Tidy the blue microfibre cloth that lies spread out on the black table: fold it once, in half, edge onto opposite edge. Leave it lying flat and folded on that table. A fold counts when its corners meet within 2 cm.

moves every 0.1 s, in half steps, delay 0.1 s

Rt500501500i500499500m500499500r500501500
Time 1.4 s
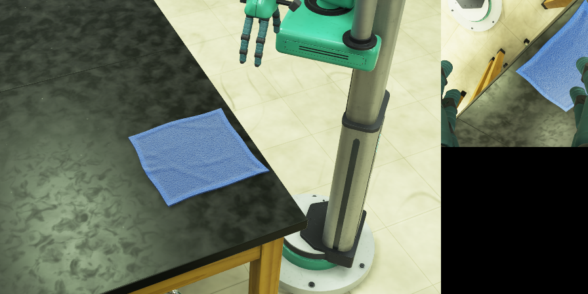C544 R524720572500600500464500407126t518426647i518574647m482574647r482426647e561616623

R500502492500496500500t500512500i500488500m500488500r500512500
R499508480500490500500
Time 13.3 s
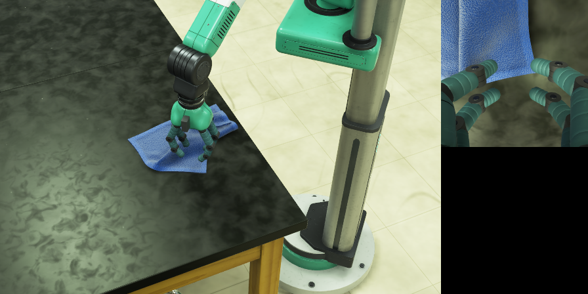C544 R483765525500600500596500473034t518475646i518525647m482525647r482475647e523663577

R496508485498492501500
hold
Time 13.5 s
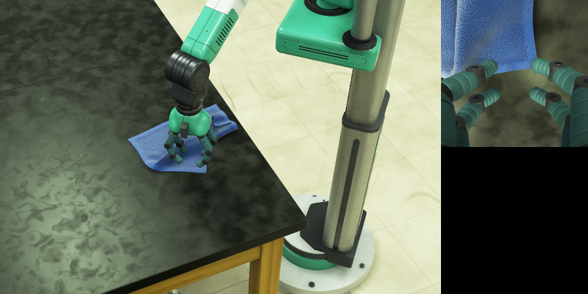C544 R482767522500600500597500477034t518475646i518525647m482525647r482475647e522667575

R499500498
hold
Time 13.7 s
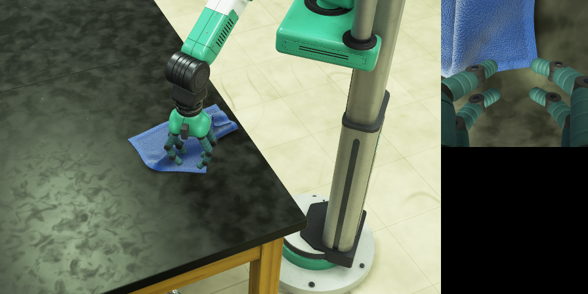C544 R482767522500600500598500478034t518475646i518525647m482525647r482475647e522668575

hold
R501504510500490500500
R501508520500480500500
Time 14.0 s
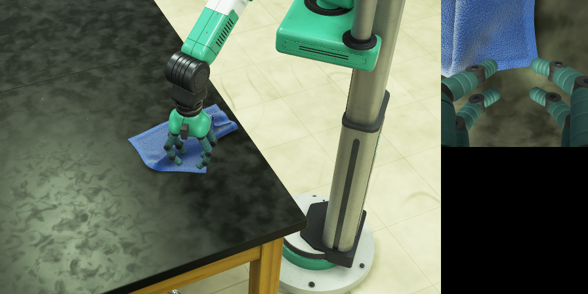C544 R482767522500600500598500478034t518475646i518525647m482525647r482475647e522668575

R502518529500478500500
R502528529500482500500
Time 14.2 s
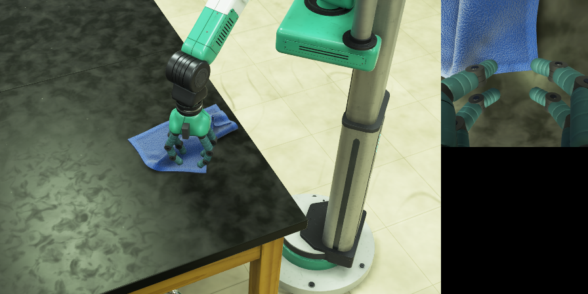C544 R482768523500600500599500484034t518475646i518525647m482525647r482475647e522667576

R501536520
R501536512
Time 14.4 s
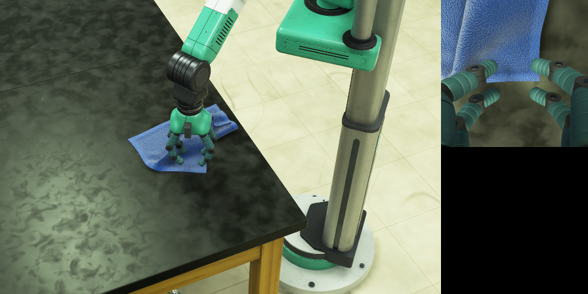C544 R482770526500600500600500491034t518475646i518525647m482525646r482475647e522666576

R499530504
R500520500
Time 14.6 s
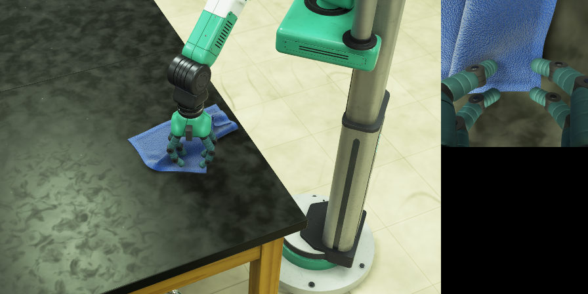C544 R483774528500600500600500492034t518475646i518525647m482525647r482475647e521667576

R500510500
R500504500
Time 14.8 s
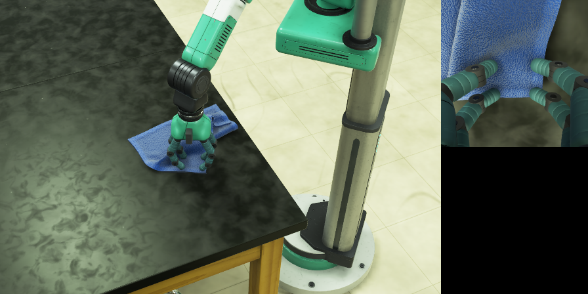C544 R482776528500600500600500492034t518475646i518525646m482525646r482475646e521669576

R494504502t500499500m500501500
R490504501t500504500i500496500m500496500r500504500
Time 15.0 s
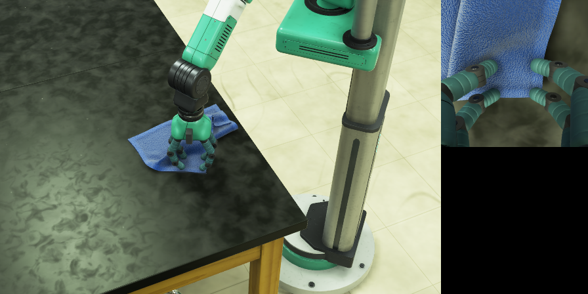C544 R483776528500600499600500492034t518475646i518525646m482525646r482475646e521669576

R486504502t500505499i500493498m500493498r500507498
R484504500t500510497i500485496m500485496r500514496
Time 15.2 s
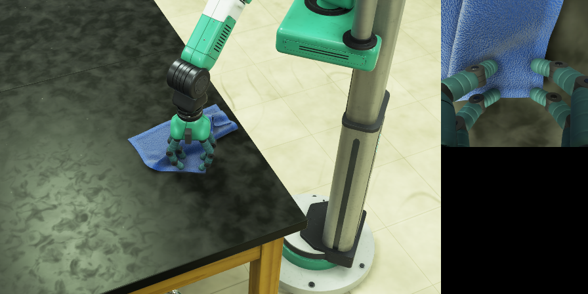C544 R482776528500600500600500492033t518476646i518525646m482525646r482476646e520669576

R484504500t500513495i500480493m500480493r500519493
R488502501t500511496r500516494
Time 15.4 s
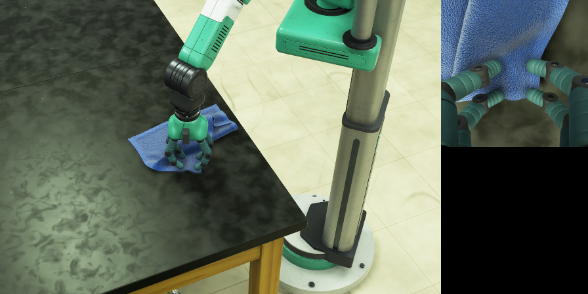C544 R480776528500600500600500492021t518481645i518518645m482518645r482482645e519670576

R492500500t500508498i500489496m500489496r500511496
Rt500506499i500492498m500490497r500510497
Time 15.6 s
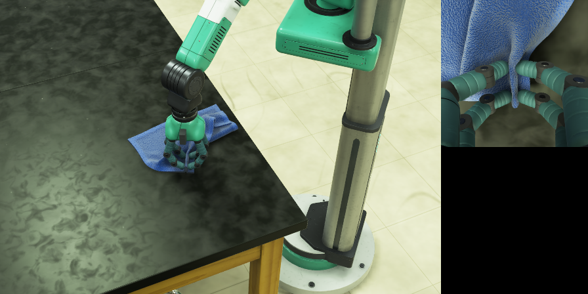C544 R479777528500600500600500492004t518488642i518508641m482510642r482490642e519671576

R500500500
Rt500507498i500490497m500489496r500512496
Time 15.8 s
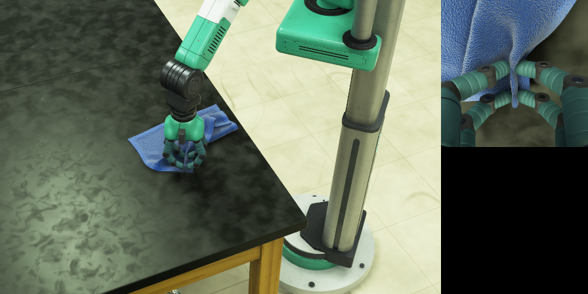C544 R478777528500600500600500492003t518489643i518508642m482510643r482490643e518671576

Rm500488496
Rt500508498i500490496
Rt500508497i500489495m500487495r500513495
Rt500509497m500486494
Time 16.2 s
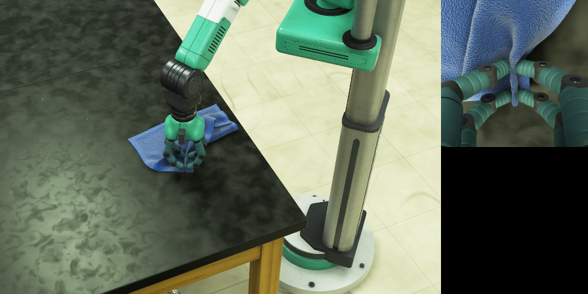C544 R478776528500600500600500492002t518490644i518508643m482509644r482490644e518671576

Ri500488495r500514494
hold
Ri500487495r500515494
R498494501t500509496m500485494
R498482501499502498500i500487494
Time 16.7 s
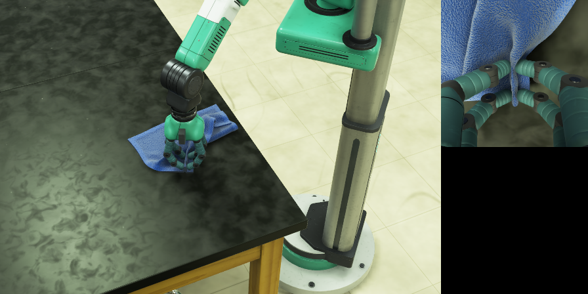C544 R478776528500600500600500492002t518490645i518508644m482509644r482490644e518671576

R493464504501510496500t500510496i500487494
R486450508500520492500r500515493
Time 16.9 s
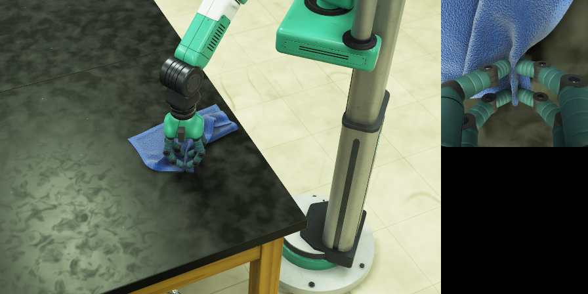C544 R478774528501600500600499491002t518490645i518508644m482509645r482490645e518670577

R477448515497528490500i500486494r500516493
R473456516497532488500m500484493
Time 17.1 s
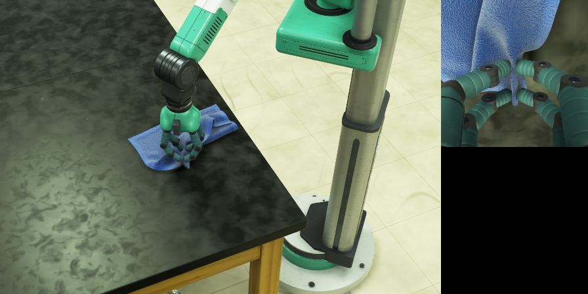C544 R477769529504600499598496483002t518490645i518508644m482509645r482490645e518668578

R470466519497532488500
R465474522497534488500t500510496
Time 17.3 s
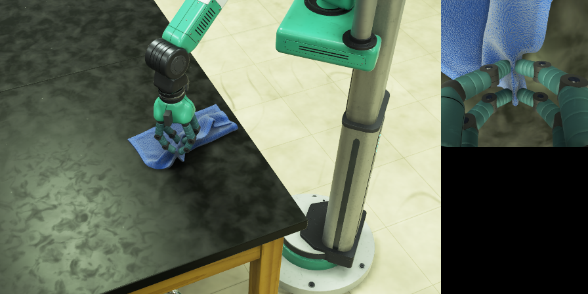C544 R474764531507600497596492472002t518490645i518508644m482509645r482491645e516667581

R459480526495534489500
R457486526494534487500
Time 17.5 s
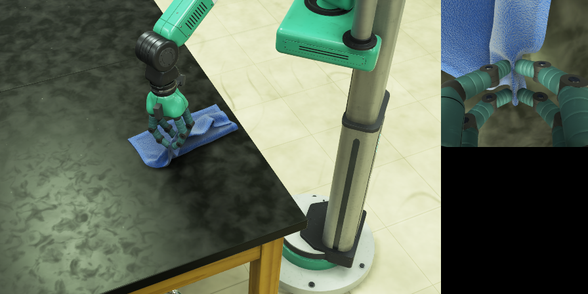C544 R470762533511599495591488461002t518490645i518508644m482509645r482491645e514667583

R457494526494534487500t501511495i500485493r500516493
R456502527493534489500m500483492
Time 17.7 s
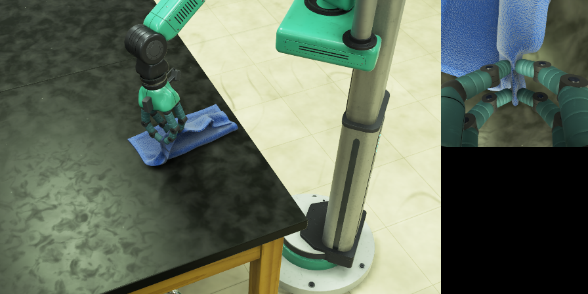C544 R466761536514599492586483451002t518491645i518508645m482509645r482491645e510668586

R457510526493534489500
R459518526491534490500
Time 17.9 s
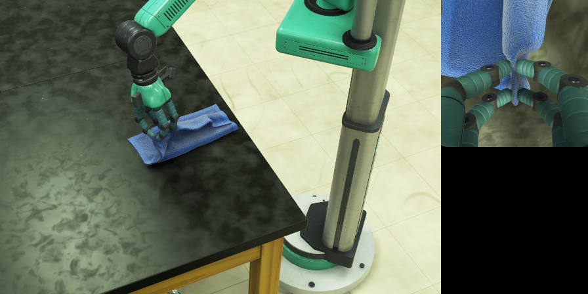C544 R462761538517598487578479442002t518491645i518508645m482509645r482491645e507670589

R465524524492534492500
R468526521492534492500
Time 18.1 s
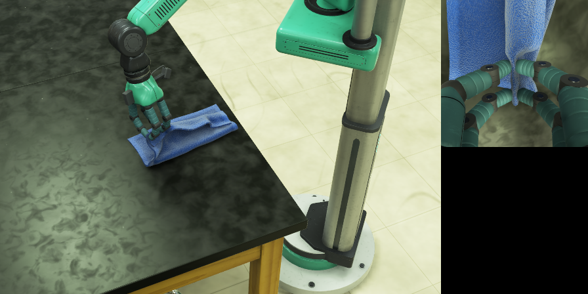C544 R459763540518597484572476435001t518491645i518508645m482509645r482491645e503672592

R476530517492532492500
R477538515492528494500
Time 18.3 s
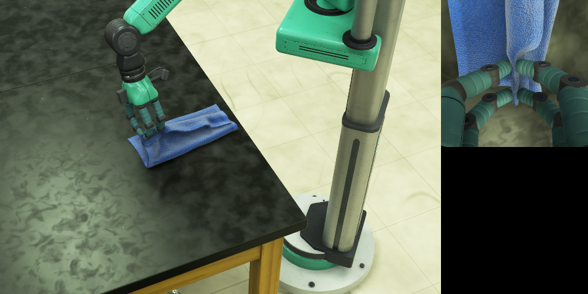C544 R455766543519596478561471426001t518491645i518508645m482509645r482491645e501673594

R484538511493522496500
R491532507495514497500
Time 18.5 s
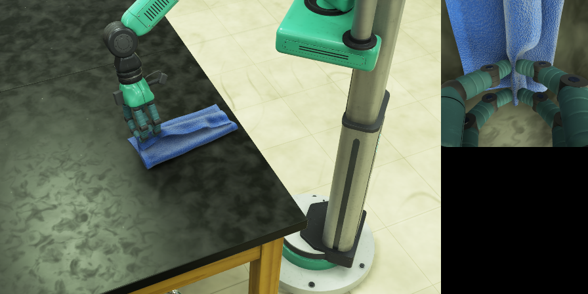C544 R453770544518595473553468422001t518491645i518508645m482509645r482491645e499675596

R497520503
R498510501
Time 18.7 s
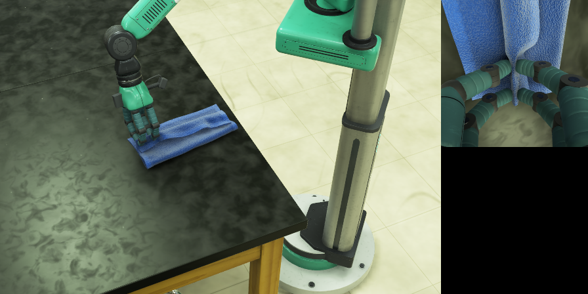C544 R452773544518594471550466420001t518491645i518508645m482509645r482491645e498677597

hold
hold
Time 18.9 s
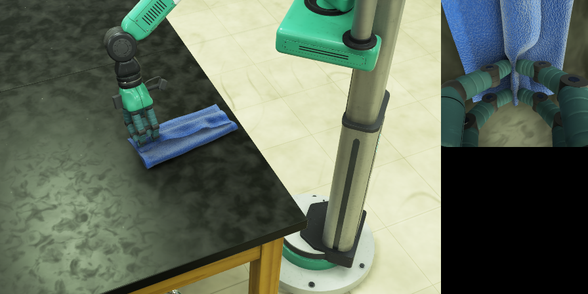C544 R452773544518594471550466420001t518491645i518508645m482509645r482491645e497677597

hold
R500498500502500501500t500509496i500487494m500485493r500514494
R500498500505500503500t500501499i500496498m500495498r500505498
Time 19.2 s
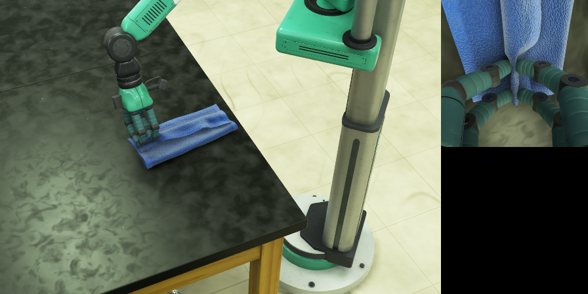C544 R452773544518594471550466420001t518491645i518508645m482509645r482491645e497678597

R500498500505500505500t500493501i500507501m500506501r500494501
R499498502507500504500t501491501i500511502m500509501r500490501
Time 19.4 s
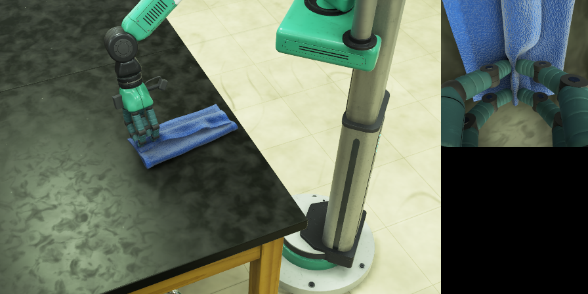C544 R452773544517595473550468420003t518490645i518509645m482510645r482490645e498677597

R499498502507500504500t501491501i500511502m500510501r500490501
R500498500507500504500t500495501i500507501m500506501
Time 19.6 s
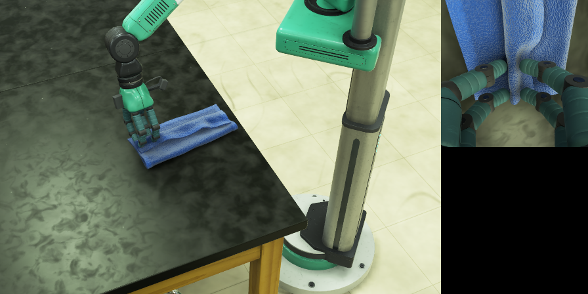C544 R452773545515596475551471419016t518483646i518515646m482515646r482485646e498677596

R500498500505500505500t500499501i500502501r500498501
R501500502507500504500
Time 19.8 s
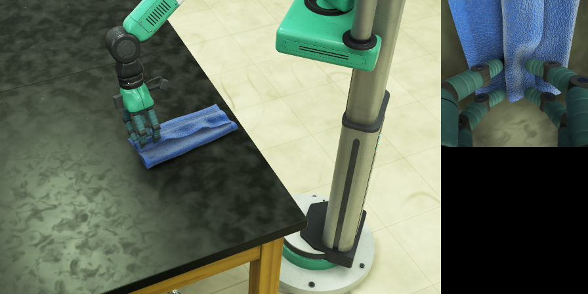C544 R452773545514596477551474418023t519480647i518519647m482519647r482480646e499676595

R498500507509500504500t500501500
R494502510512500507500
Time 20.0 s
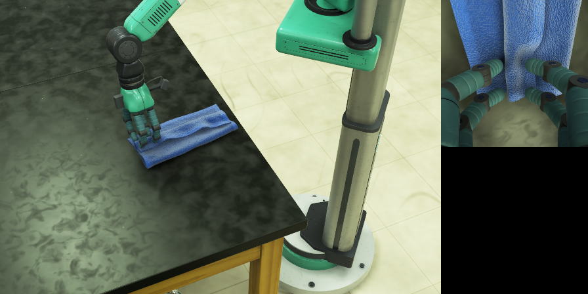C544 R452773545512597480552476418023t519481647i518519647m482520647r482481647e499676595

R488500518520500511500m500499500
R484498525525500516500
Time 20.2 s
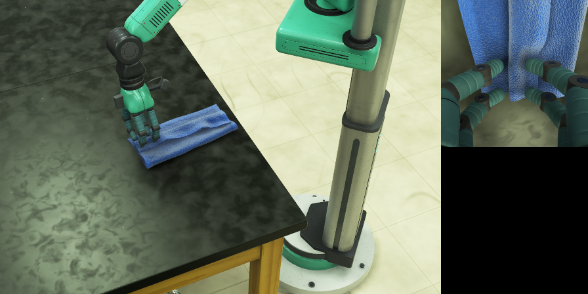C544 R451773547510598484552482417022t519481647i518519647m482520647r482481647e500676594

R479498535523500516500
R474496540518500514500
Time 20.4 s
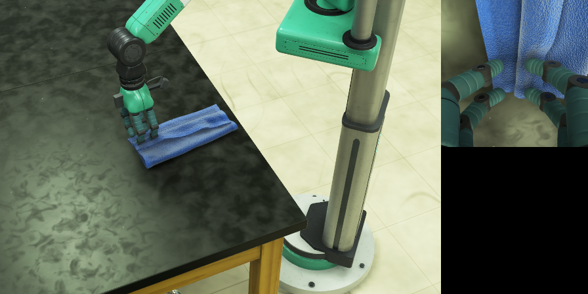C544 R449773550504600493553492416022t519481647i518519647m482519647r482481647e501675593

R476484540512500507500
R484470531
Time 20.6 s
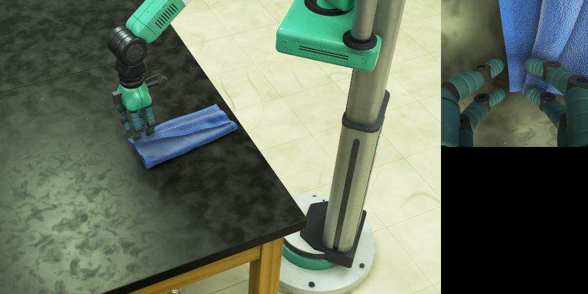C544 R446772554500600499553499415022t519481647i518519647m482519647r482481647e501675593

R504456524
R528450519
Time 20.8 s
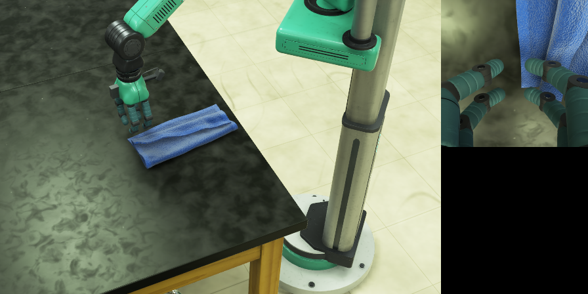C544 R445769557500600500553500415022t519481647i518519647m482519647r482481647e501673594

R559456517
R581468515
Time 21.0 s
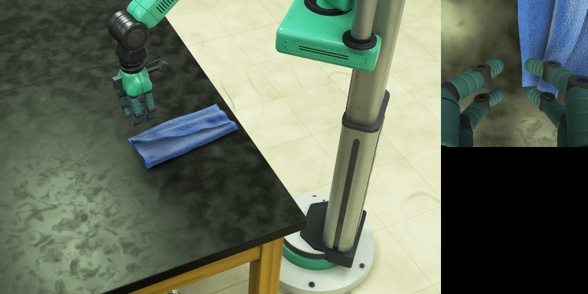C544 R448764559500600500553500415022t519481647i518519647m482519647r482481647e503667596

R596480509
R598490502
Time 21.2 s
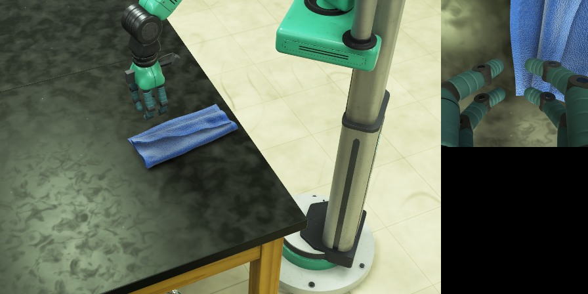C544 R457761560500600500553500415022t519481647i518519647m482519647r482481647e508659597

R599496500
R598498502
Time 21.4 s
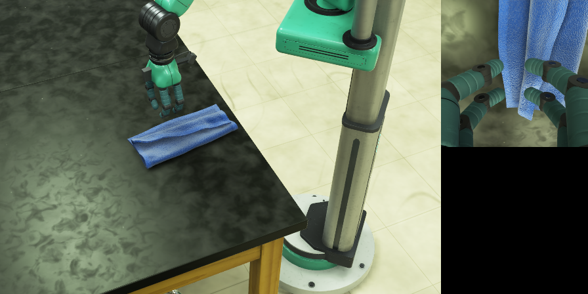C544 R467760560499600500553500415022t519481647i518519647m482519647r482481647e513652597

R599504506
R596510511
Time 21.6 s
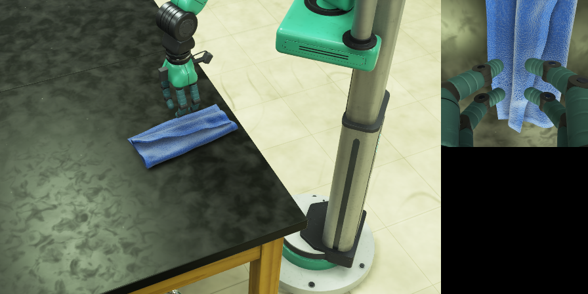C544 R477760561499600500553500415022t519481647i518519647m482519647r482481647e518647597

R587516513
R574516513
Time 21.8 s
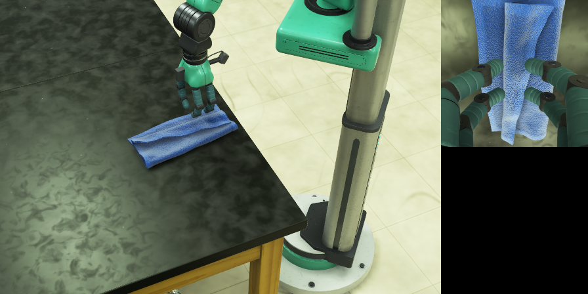C544 R487761562499600500553500415022t519481647i518519647m482519647r482481647e523643597

R553514510
R531510506
